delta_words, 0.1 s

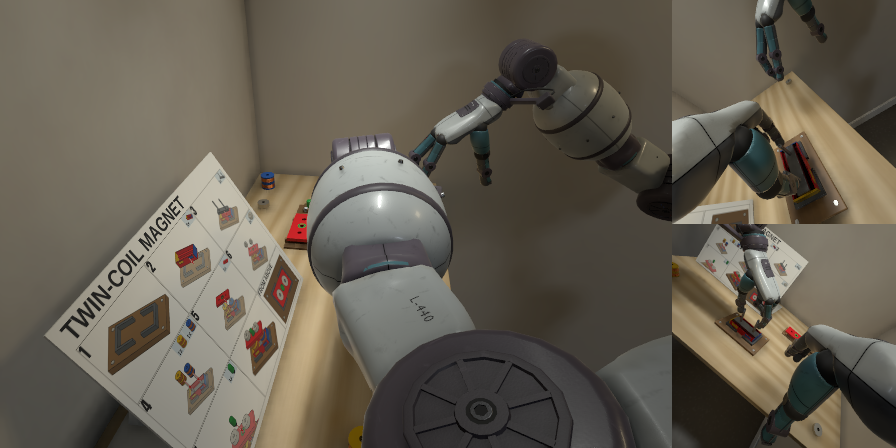R 240 416 828, 0 100 0, -100 0 -7, 119, tips 21 -14 152, 30 130 154, 6 130 155. L 75 483 672, 0 100 1, -13 1 -99, 37, tips 22 -19 153, 21 -97 155, 9 -56 79. Base. Camera 570, 0 54 84, 100 0 0

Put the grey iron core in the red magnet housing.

R right 0t500500500i500500500m500500500 L down 1 close 15t501480497i502521497m500500500 B500500500
